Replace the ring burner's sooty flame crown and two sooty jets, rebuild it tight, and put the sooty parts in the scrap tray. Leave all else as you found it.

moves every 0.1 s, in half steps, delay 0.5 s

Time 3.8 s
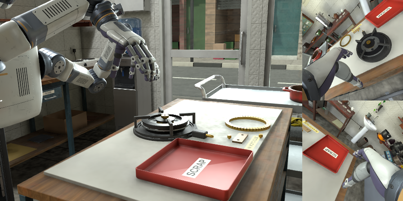C513 R487528444500600500589500454096t515488623i521606624m504606625r487607622l472604602e411512400 L489550577500600500411500546096t515512623i521394624m504394625r487393622l472396602e426561626

hold
Lm500502500
Li498500500m500519499r500511501l500502501
Li496500500m500544485r500542494l502524507
Li495500500m502555462r502563467l506554496
Lm502540457r503550448l507560468
Li498500500m502517470l505538455
Ll501511465
Lm500501494l500500486
Lm500500495r500500498l500498495
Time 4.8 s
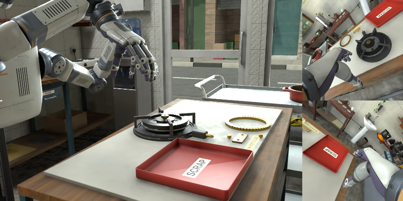C513 R487528444500600500589500454096t515488623i521606624m504606625r487607622l472604602e411512400 L489550577500600500411500546080t515512623i517394624m504440608r488438613l474424609e426561626

Rm500498500 Lr500499496l501499497
Ri498500500m500481499r500489501l500498501 Lr500499496
Ri496500500m500456485r500458494l502476507 Lr500500498l500500499
Ri495500500m502445462r502437467l506446496 Lr500500499
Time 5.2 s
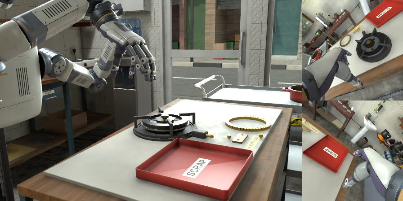C513 R487528444500600500589500454096t515488623i521606624m504606625r487607622l472604602e411512401 L489550577500600500411500546072t515512623i515395624m506457578r490461570l478462563e426561626

Rm502460457r503450448l507440468
Ri498500500m502483470l505462455
Rl501489465
Rm500499494l500500486
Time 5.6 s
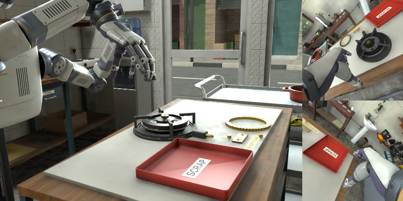C513 R487528444500600500589500454091t515488623i519605624m504583622r487589622l472597606e411512401 L489550577500600500411500546072t515512623i515394624m506457574r490460567l479461560e426561626

Rm500500495r500501495l500501494
hold
R502502505504500500500
R502506514511500500500
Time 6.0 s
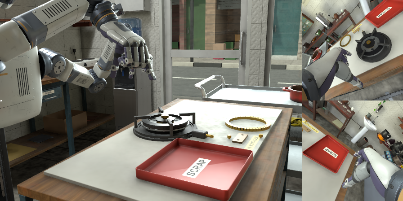C513 R487528444500600500589500454071t515488623i516605624m506543579r490539571l479538566e411512401 L489550577500600500411500546072t515512623i515394624m506457574r490460566l479461560e426561626

R504512526518502499500e502504501
R504514535524504500500e502504501
R504516546532504501500e499506497
R503516556540506503500e501512498
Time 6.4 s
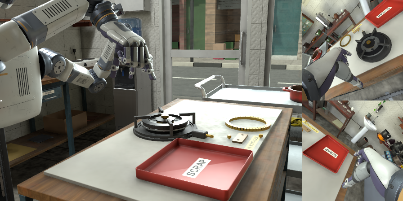C513 R487528444500600501589500454072t515488623i515606624m506544574r490540566l479539560e411512401 L489550577500600500411500546072t515512623i515394624m506457574r490460566l479461560e426561626

R502516564549508504500e503514499
R499514574556510508500e503518499
R498510582565514512500e500520496
R495502588571518517500e503520499
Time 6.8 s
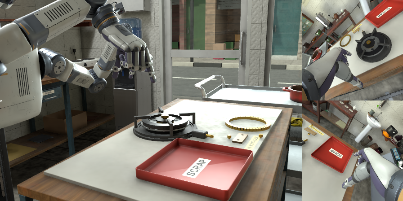C513 R488530451500599516588508453072t515488623i515606624m506543574r490540566l479539560e411513401 L489550577500600500411500546072t515512623i515394624m506457574r490460566l479461560e426561626

R494492592578522522500e504522500
R492482595585526530500e504526500
R492468591592530539500e504528500
R493456583596534550500e503528499
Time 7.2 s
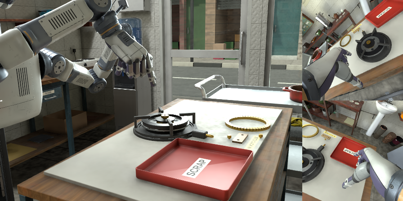C513 R488532467498587550584529454072t515488623i515606624m506543574r490540566l479539560e412516401 L489550577500600500411500546072t515512623i515394624m506457574r490460566l479461560e426561626

R498444573600536561500e501530498
R503436561602538570500e501530498
R513430545604538580500e501534498
R523428528604536591500e503536499
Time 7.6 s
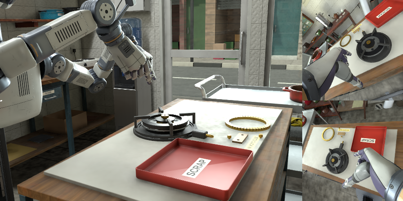C513 R486528486497548588568565467072t515488623i515606624m506543574r490540566l479539560e412521401 L489550577500600500411500546072t515512623i515394624m506457574r490460566l479461560e426561626

R533432509608532601500e502536501
R544442489609530609500e500538500
R558452474609528613500e501538503
R571464464608526615500e502532505
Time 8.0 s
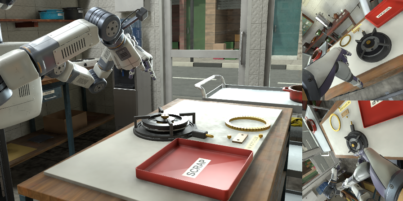C513 R487513499515485598527596511072t515488623i515606624m506543574r490540566l479539560e413526401 L489550577500600500411500546072t515512623i515394624m506457574r490460566l479461560e426561626

R582478465604526606500e510522516
R586498475593524595500e514514522
R586516484584522586500e521512531
R584538490577520583500e522508534
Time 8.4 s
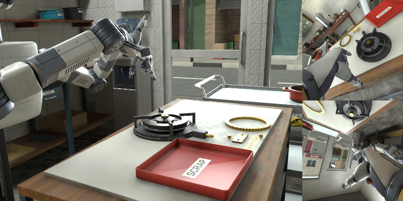C513 R497500497559450564475564573072t515488623i515606624m506543574r490540566l479539560e413533401 L489550577500600500411500546072t515512623i515394624m506457574r490460566l479461560e426561626

R576558493569520581500e525508538
R568580496564520586500e521508536
R556594501560520586500e520516538
R543606511555520586500e518512537
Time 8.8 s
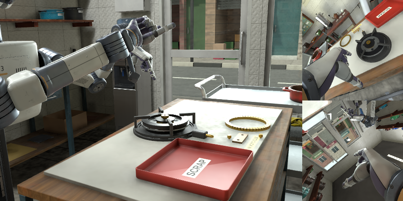C513 R514499490593474525471486595072t515488623i515606624m506543574r490540566l479539560e416535405 L488550577500600500411500546072t515512623i515394624m506457574r490460566l479461560e426561626

R526614520549518586500e518510537
R510614526543516585500e514506533
R498610530537514583500e516498533
R488596532534516579500e516490533
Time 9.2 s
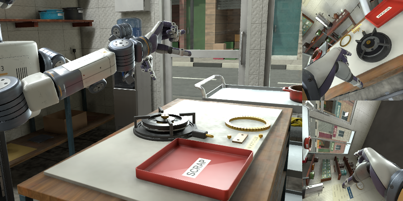C513 R528515488597522511505439579072t515488623i515606624m506543574r490540566l479539560e420537411 L488550577500600500411500546072t515512623i515394624m506457574r490460566l479461560e426561626

R485578528531518573500e515476531
R484558521525518566500e516466532
R483544519523518561500e515464531
R479536517519518555500e512464527
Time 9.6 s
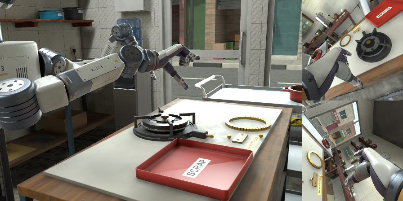C513 R530539493572567516550434556072t515488623i515606624m506543574r490540566l479539560e423538418 L489550577500600500411500546072t515512623i515394624m506457574r490460566l479461560e426561626

R477528516516518551500e511468525
R476522513514516546500e509468524 Le497498501
R477516512512516541500e504472520
R480512511510514535500e504474520
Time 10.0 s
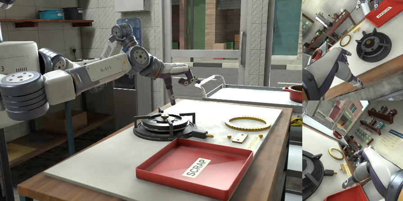C513 R526553498538589524582456537072t515488623i515606624m506543574r490540566l479539560e426533424 L489550577500600500411500546072t515512623i515394624m506457574r490460566l479461560e426561626

R482508511508512530500e504482520
R485506509507508523500e504486515
R488504508505506518500e503490512
R491500505505506513500e501490507
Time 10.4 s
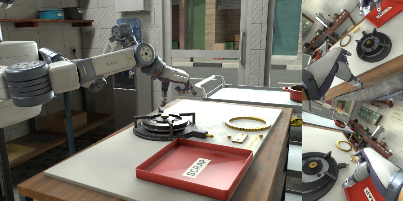C513 R520558501511594531595481524072t515488623i515606624m506543574r490540566l479539560e427527429 L489550577500600500411500546072t515512623i515394624m506457574r490460566l479461560e426561626

R493500501503504508500
hold
R498502499
hold
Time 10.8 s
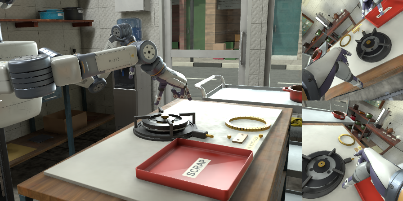C513 R517559503497593536599496517072t515488623i515606624m506543574r490540566l479539560e428524432 L489550577500600500411500546072t515512623i515394624m506457574r490460566l479461560e426561626

hold
R499516506t500510502i500490502 L506508496497494501500t500490502i500510502
R499534513t500512501i500489501 L512516492493488501500t500488501i500511501
R498558519t500513501i500486501 L521528488486480502500t500487501i500514501
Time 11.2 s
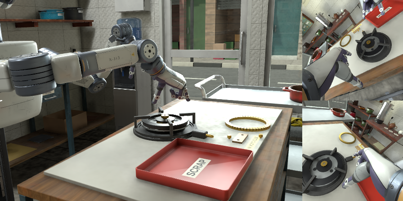C513 R516559504495593537599500515072t515488623i515606624m506543574r490540566l479539560e428524432 L489550577500600500411500546072t515512623i515394624m506457574r490460566l479461560e426561626

R499566522t500511500i500489500 L527536484484474502500t500489500i500511500
R497560521t500511500i500488500 L531542481481470503500t500489500i500512500
R497544516t500511500i500489500 L531544479481468503500t500489500i500511500
R497524507t500510500i500488500 L531544479479466504500t500490500i500512500
R499510502t500510500i500488500 L531544479479466504500t500490500i500512500
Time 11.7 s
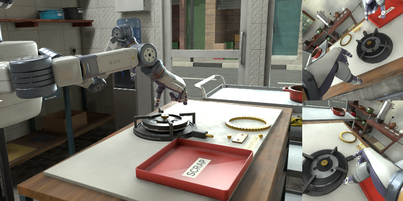C513 R515565506495593537599500515053t515500625i515593625m506543574r490540566l479539560e428527433 L491553575499600495408501540054t515500625i515407625m506457574r490460566l479461560e425562626

Rt500509500i500493500 L533544480479466502500t500491500i500507500
Rt500509500i500495500 L533544480479468502500t500491500i500505500
Rt500503499i500493499 L531542481481470503500t500497499i500507499l500500499
Rt501519495i502477493m500500498r500500497l500501498 L528538482483472503500t501481495i502523493m500500498r500500498l500500498
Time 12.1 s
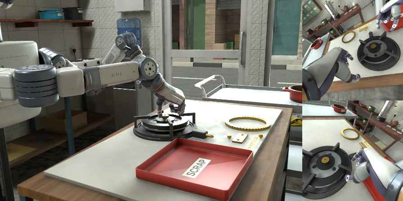C513 R515574509495593537599500515033t515513625i515578626m506543574r490540566l479539560e429532434 L497561571499598483402503519033t515487625i515422626m506457574r490460566l479461560e423566625

Rt500506499i500494499m500500499r500500499l500500499 L522530486486476502500t500494499i500506499m500499500r500500499l501500500
Rt501518496i502487496m500500498r500500498l500501498 L514522489489484500500t501482496i502513496m500500498r500500498l501500499
Rt499492502i498513503m500500501r500500501l501500501 L507512494494492499500t499508502i498487503m500500501r500500501l500500501
hold
